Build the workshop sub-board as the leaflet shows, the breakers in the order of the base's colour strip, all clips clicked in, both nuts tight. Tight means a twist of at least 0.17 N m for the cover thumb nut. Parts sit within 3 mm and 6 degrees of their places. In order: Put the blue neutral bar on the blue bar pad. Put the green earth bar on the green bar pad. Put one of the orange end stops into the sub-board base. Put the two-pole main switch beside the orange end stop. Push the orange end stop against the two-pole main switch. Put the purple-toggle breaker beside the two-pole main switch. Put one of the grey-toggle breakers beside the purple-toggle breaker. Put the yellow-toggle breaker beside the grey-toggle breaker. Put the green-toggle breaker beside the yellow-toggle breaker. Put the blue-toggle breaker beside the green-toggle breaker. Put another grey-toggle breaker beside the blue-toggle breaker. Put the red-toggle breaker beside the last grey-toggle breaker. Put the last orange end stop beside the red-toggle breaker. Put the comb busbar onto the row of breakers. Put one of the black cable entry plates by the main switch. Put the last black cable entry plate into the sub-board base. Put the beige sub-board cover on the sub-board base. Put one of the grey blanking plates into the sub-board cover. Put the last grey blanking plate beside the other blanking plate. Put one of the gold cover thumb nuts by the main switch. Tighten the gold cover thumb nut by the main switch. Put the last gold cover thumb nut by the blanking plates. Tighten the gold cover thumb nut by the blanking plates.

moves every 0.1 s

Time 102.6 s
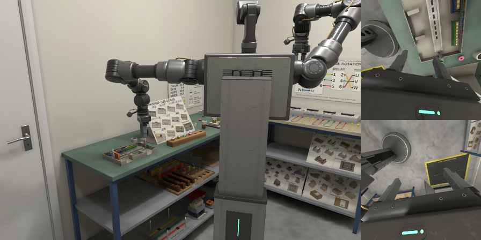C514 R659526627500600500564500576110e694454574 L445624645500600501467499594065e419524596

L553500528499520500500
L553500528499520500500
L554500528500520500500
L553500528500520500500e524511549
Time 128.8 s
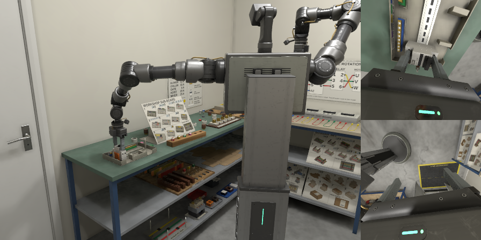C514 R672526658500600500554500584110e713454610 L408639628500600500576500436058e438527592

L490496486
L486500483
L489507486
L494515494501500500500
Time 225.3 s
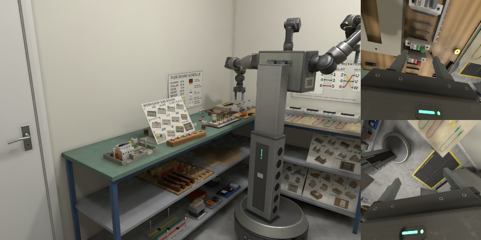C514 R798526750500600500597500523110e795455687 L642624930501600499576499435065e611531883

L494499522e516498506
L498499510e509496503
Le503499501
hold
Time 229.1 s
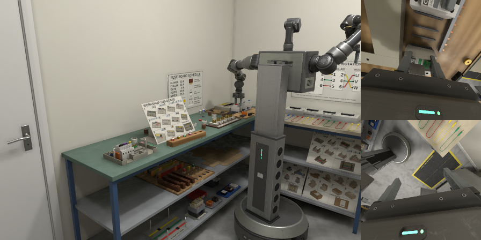C514 R798526750500600500597500523110e794455687 L642640931500600500577500436044e619538885

hold
L501492500
L501483500
L501469499
L500458499
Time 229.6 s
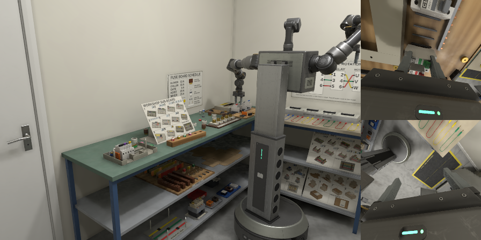C514 R798526750500600500597500523110e794455687 L642634932500600500577500436044e616535884

L500449499
L501446497
L509455487500505501500
L519468475500511501500
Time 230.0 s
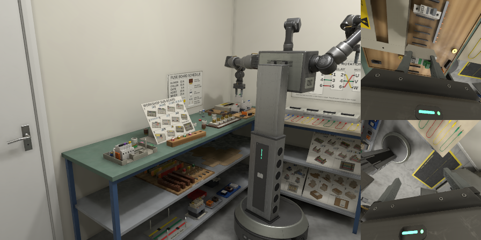C514 R798526750500600500597500523110e794455687 L643614930500600500575500434044e610528882

L527483463500515500500
L532493457499517500500
L533499454499518500500
L535501453499519500500e504497503
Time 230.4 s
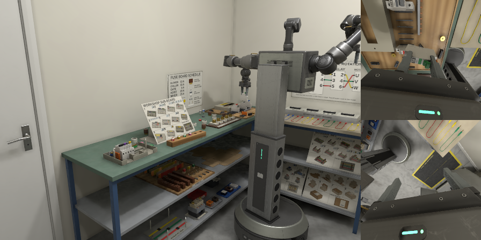C514 R798526750500600500597500523110e794455687 L655610914500600501559501419044e607527881

L534501453499519500500
L535500453499519500500
L534500454499519500500
Re500500499 L535501453499519499500e523494509
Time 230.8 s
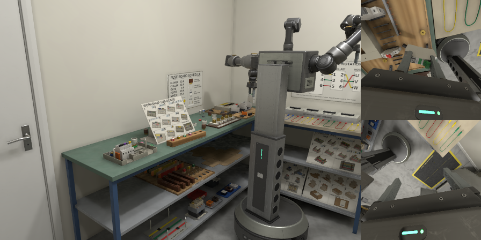C514 R798526750500600500597500523110e794455687 L668610896500600501536501407044e612526883

Re500500499 L534501454499519499500e529487511
L533500455499519500500e534484512
L530499459500517500500e538486510
L526500464500514500500e534489509
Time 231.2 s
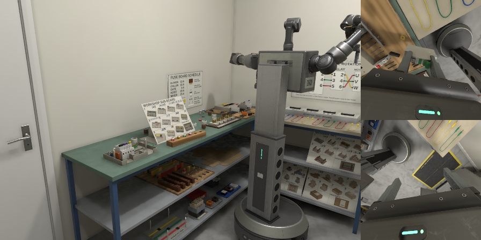C514 R798526750500600500597500523110e794455687 L680610879500600501512501401044e625521887

L518500474499510500500e528493505
L511500484499506500500
L505499493
L502499498500501500500
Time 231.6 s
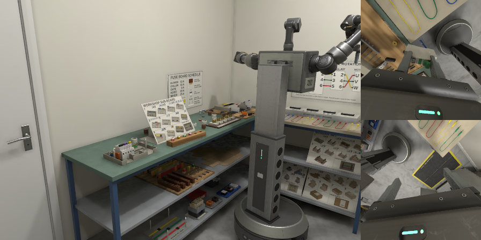C514 R798526750500600500597500523110e794455687 L686610871500600500502500400044e633519889

hold
L500500500
hold
B498500501
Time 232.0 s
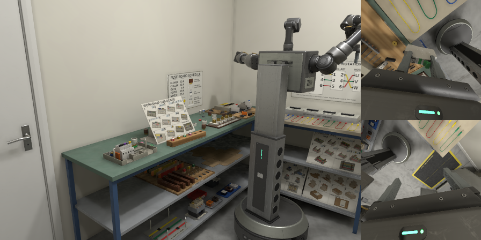C514 R798526750500600500597500523110e794455687 L686610871500600500502500400044e633519889

B493500505
B486500512
B478500519
B470499525
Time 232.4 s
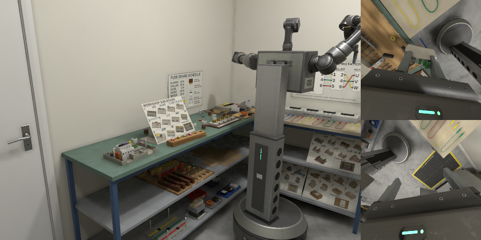C514 R794527751499600500597501526110e792455687 L678611869499600500505500400044e625519884

R496498498 L496498498 B462499530
B455499535
B449498540
R499500498 B444498547
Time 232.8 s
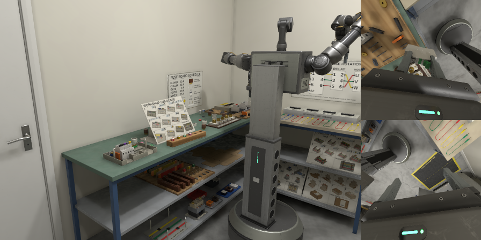C514 R778526751500600500593501536110e783455687 L651611856500600500515500401044e596519866

B439497550
L499499499 B434497553
B430496558
B428496559
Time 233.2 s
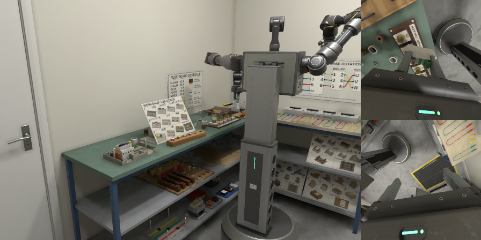C514 R755526748500600499587501550110e769455686 L613611833500600500530500405044e557519834

R499499498 B426496560
B424496561
B425496562
B425495562
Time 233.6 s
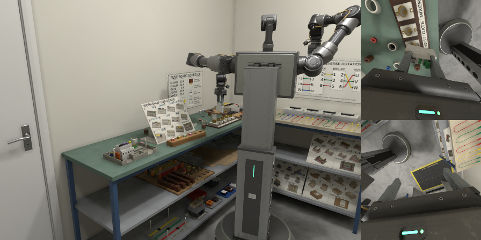C514 R728526740500600500577500564110e754455682 L574610798500600500546500411044e519519790

B427496560
B428496557
B432496554
B436496553
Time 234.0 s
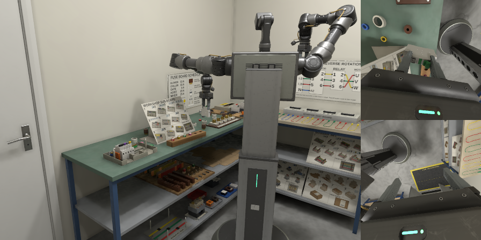C514 R705526728500600500565500576110e740455675 L543610759500600500561500421044e490519742

B440497549
R502501501 B445497543
B451498539
B457498534
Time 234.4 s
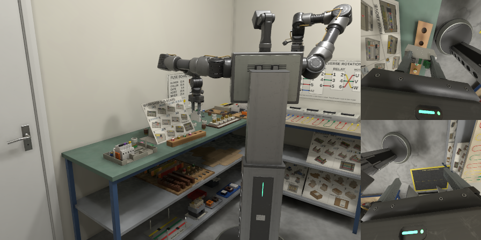C514 R689526716500600500554500584110e731455669 L524610725500600500571500429044e474519701

B465498528
B472499522
R502501503 L501500503 B480499515
L502500503 B488499508
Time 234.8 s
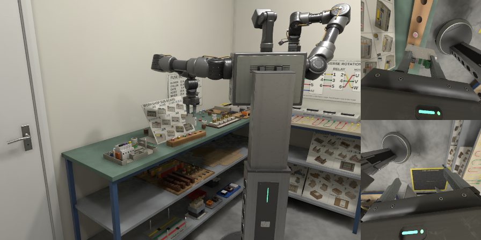C514 R681526708500600500548500588110e726455664 L516610706500600500575500434044e468519679

L502500503
hold
R501501502
hold
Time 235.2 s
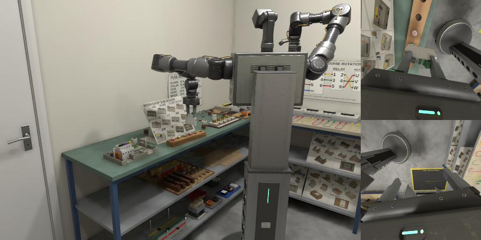C514 R681526708500600500548500588110e726455663 L516610706500600500576500435044e468519678

hold
hold
hold
hold
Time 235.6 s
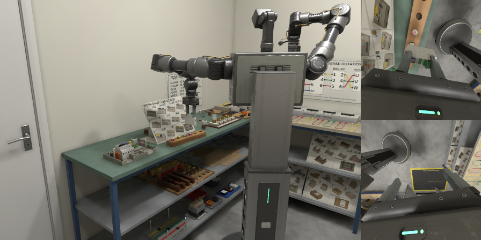C514 R681526708500600500547500588110e726455664 L515610705500600500576500435044e467519677

hold
hold
hold
L493499492
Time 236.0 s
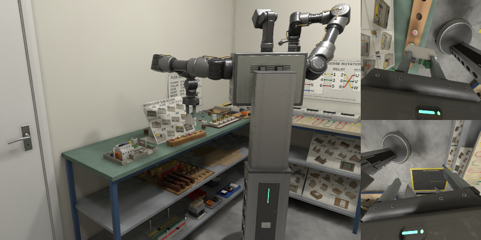C514 R681526708500600500547500588110e726455664 L516610705500600500576500435044e467519677

L484499484
L471500473
L462500465
L457500459
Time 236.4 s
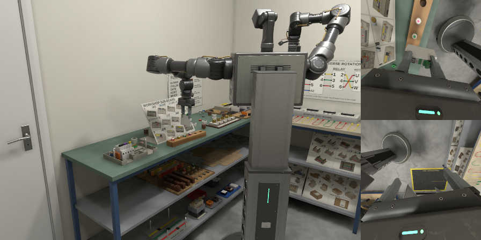C514 R681526709500600499547501588110e726455664 L506610696500600500576500435044e460521663

L456499458500499500500
L457499458
L457500459
L457500459
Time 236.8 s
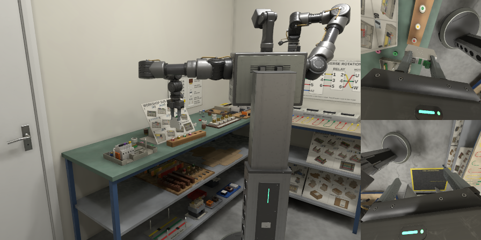C514 R681526708500600500547500588110e726455664 L488610680500600500576500436044e453527634

L457500460e500507432
L456500459e504496437
L455500460499499500500e507485444
L453499463e509477453
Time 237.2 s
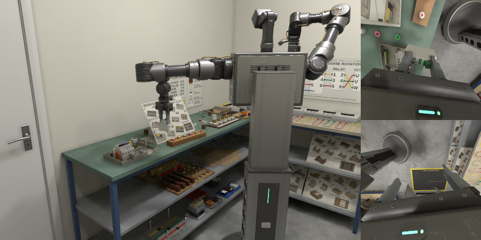C514 R681526708500600500547500588110e726455664 L471611664501600500577500436044e454526609

L451499467e509473463
L449499470e508470471
L447500472e507478481
L446500475e505487487
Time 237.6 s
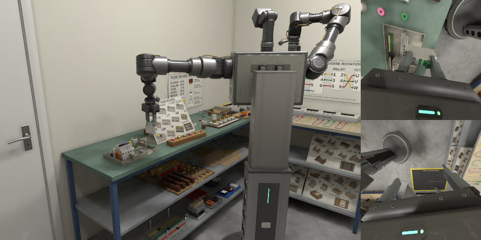C514 R681526708500600500547500588110e726454664 L451610652501600500577499436044e457516597

L445500476e504494491
L448499480e501497498
L453499481500499501500e500498501
L465499487
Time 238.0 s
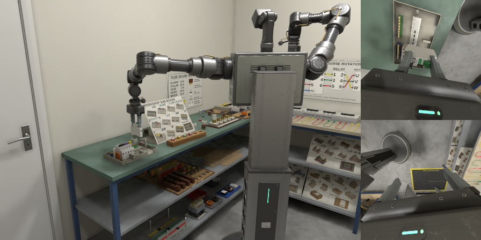C514 R681526708500600500547500588110e726455664 L432610644501600500577499436044e458514596

L478500491
L490499497
hold
hold
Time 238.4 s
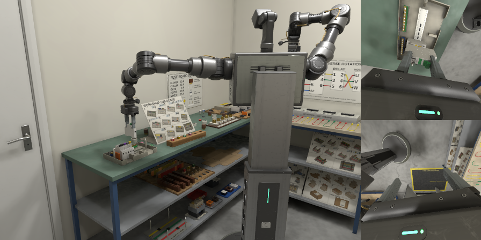C514 R681526708500600500547500588110e726455664 L424610641500600500578500437044e458514597

hold
hold
L499504505
L497510510500501500500
L496523514
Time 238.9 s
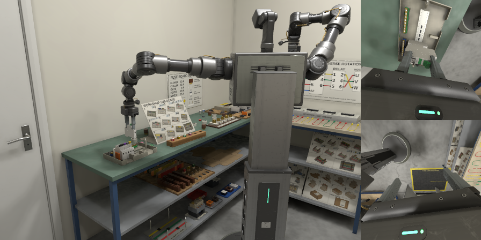C514 R681526708500600500547500588110e726455664 L423613643500600500577500436044e457515600

L497534513
L498540509
L499540504e495517518
L500534500
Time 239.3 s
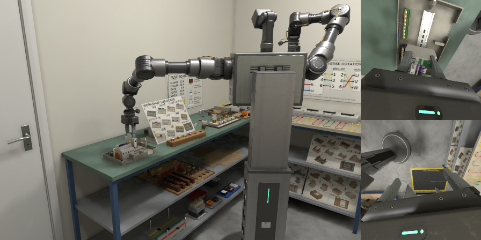C514 R681526709500600500547500588110e726455664 L423629647500600499577499436044e454521608

L501526500
L501518499
L501512500
L500507499
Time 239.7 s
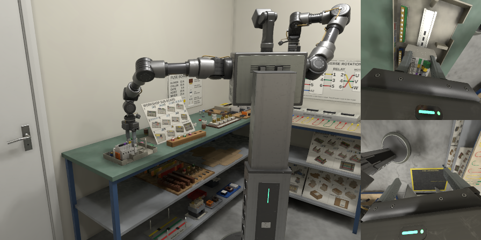C514 R681526708500600500547500588110e726455664 L423636646500600500577500436044e453524612

hold
hold
hold
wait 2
L500501498
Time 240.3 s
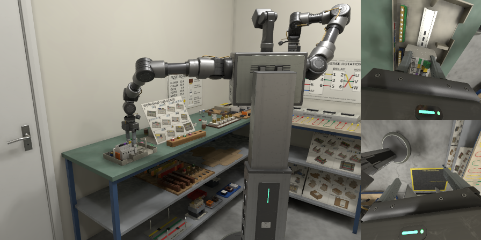C514 R681526708500600500547500588110e726455664 L423636646500600500577500436044e453524613

L499504496
L499507496
L499508498
L500510499
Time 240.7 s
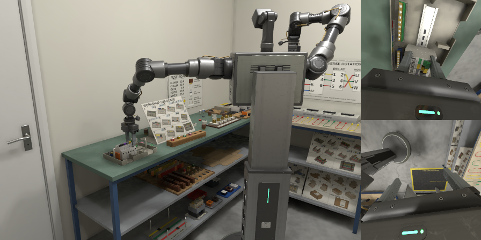C514 R681526708500600500547500588110e726455664 L422639645500600500577500436044e453525614

L500511499
L500513500e500500513
L500515500
L500516500
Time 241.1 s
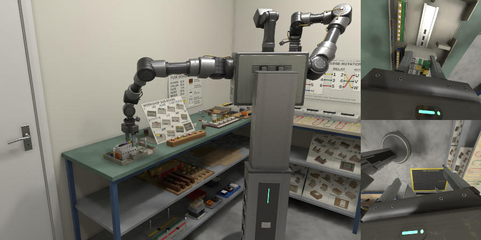C514 R682527708499600500547500588110e726455664 L422640645500600500577500436044e453524617

hold
hold
hold
hold
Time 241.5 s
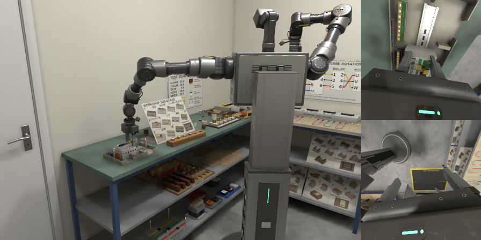C514 R682527708499600500547500588110e726455664 L422640645500600500577500436044e453524617

L500511500
L500506500
L500501500
L500498500
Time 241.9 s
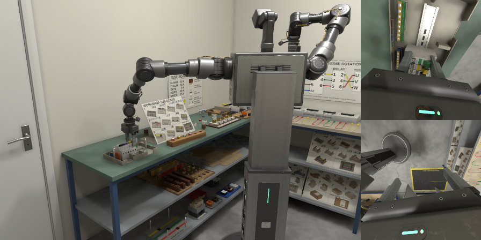C514 R681526708500600500547500588110e726455664 L422640645500600500577500436044e453524615

L500497500
hold
hold
hold
hold
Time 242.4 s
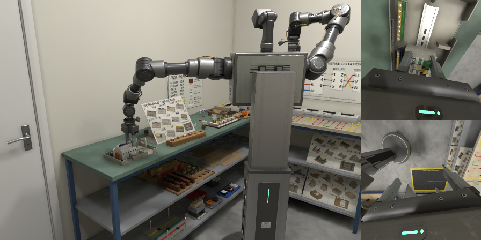C514 R681526708500600500547500588110e726455664 L422640645500600500577500436044e453523615

L501498500500500500514
hold
L501491500
L501481500500500500507
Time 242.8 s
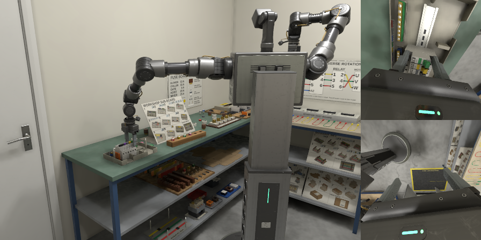C514 R681526708500600500547500588110e726455664 L422638645500600500577500436058e453523614

L503467502
L508460505500498500500
L524469516500494500500
L540484526500489500500e501499495
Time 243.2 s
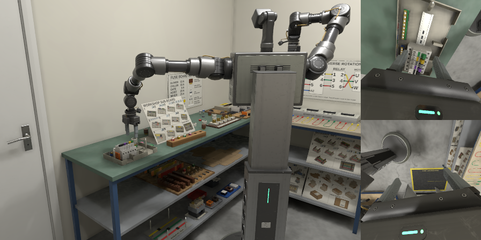C514 R681526708500600500547500588110e726455664 L426625647499600500579501439065e455517607

L550496533500487499500e499506504
L551499535500486499500e498509511
L551501534500487500500
L551500534500487500500
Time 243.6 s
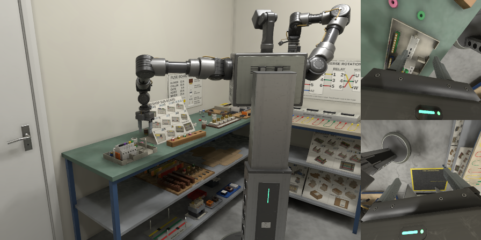C514 R681527708500600499547501588110e725456663 L446624661499600500589501454065e454520610

L551500532500486499500
L552500532500486499500
L552500534500486499500
L552500534500486500500
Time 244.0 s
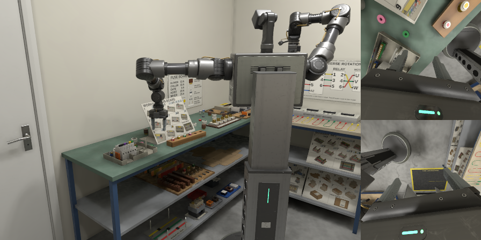C514 R681526708500600500547500588110e725455663 L466624673500600500596501471065e452524623

L551501534500486500500
L551501533500487500500e504513552
L551500533500486499500e507511557
L551499533500486499500
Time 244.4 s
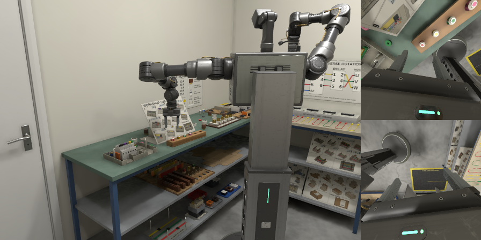C514 R681526708500600500547500588110e726455664 L486624686500600500599500490065e454529643

L551499534500486500500
L550500532500487500500
L548500531500487500500
L543500528500488500500
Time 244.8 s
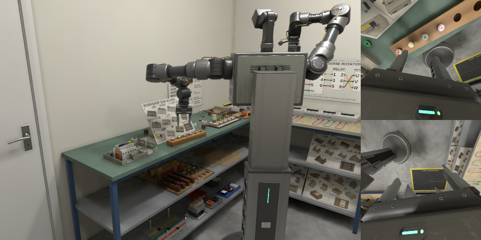C514 R681526708500600500547500588110e726455664 L506624699500600500600500508065e461533666

L532500520500491500500e520501538
L520500513500494500500e514497525
L509500506e506495512
hold
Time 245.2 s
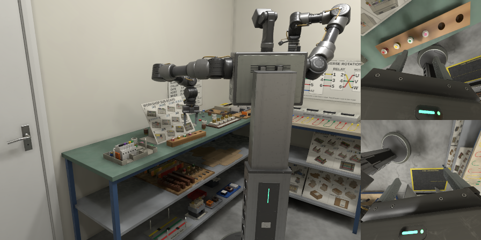C514 R681526709500600500547500588110e726455664 L515624705499600500599501517065e468533677

hold
hold
hold
hold
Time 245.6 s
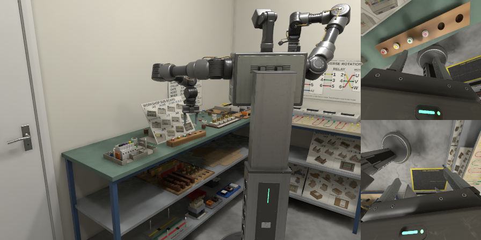C514 R681526708500600500547500588110e726455664 L515624705500600500599500517065e468533677

B500500500
B503500498
B508500494
B515500491
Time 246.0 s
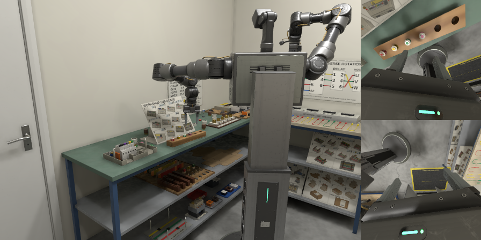C514 R683526708500600500549500587110e727455663 L517624709500600501599500515065e469533681

B522500490
B529500489
B535500486
B541500484
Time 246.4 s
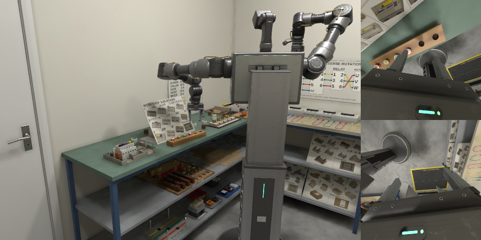C514 R690526715500600500554500584110e731455667 L524624725500600500600500509065e474533700

B546500479
B552500474
L502500502 B556500469
B560500465
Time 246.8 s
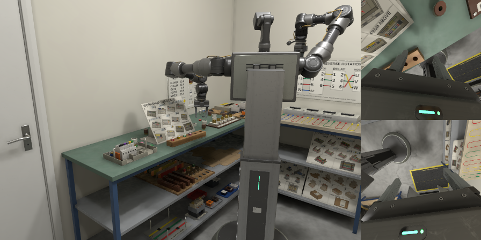C514 R702526731500600500562500579110e738455678 L539624757500600500600500499065e485533733

R502501501 B564499460
B568499456
B571499454
B573499452
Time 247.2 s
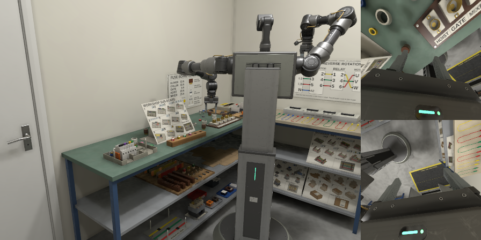C514 R721526747500600500571500570110e749455689 L562624793500600500599500487065e505533775

B574498449
B576498446
B577497446
B576497447
